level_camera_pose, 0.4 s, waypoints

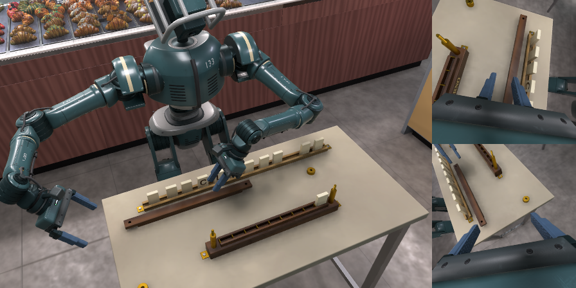R -375 798 565, 65 76 3, 4 0 -100, 110. L -34 858 754, -53 82 -21, -38 0 92, 34. Base. Camera 1834, -2 67 74, 100 3 0
R406699391565576503504500400110 L492714439447582479462500592034 B500500500

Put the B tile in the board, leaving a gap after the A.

R406700391 L455716441445580478462500592034
